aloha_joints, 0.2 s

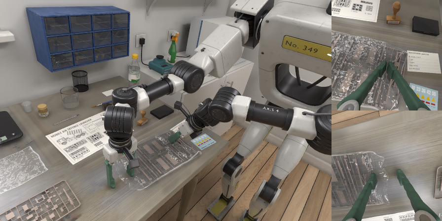R joints 88 3 3 33 -47 -91 -44, 754 -282 17, -2 0 -100, 100 -5 -2, 60. L joints 98 -16 -89 63 -54 -13 -113, 482 -287 35, 0 -53 -85, -100 0 0, 1. Torso joints 393. Camera 1053 112 630, -65 -52 -55, -68 72 12
[1.708, -0.276, -1.547, 1.095, -0.944, -0.235, -1.972, 0.01, 1.538, 0.058, 0.060, 0.579, -0.828, -1.596, -0.770, 0.48, 0.393]

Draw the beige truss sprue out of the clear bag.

[1.707, -0.274, -1.548, 1.097, -0.944, -0.236, -1.972, 0.00, 1.524, 0.057, 0.064, 0.594, -0.840, -1.603, -0.760, 0.49, 0.393]
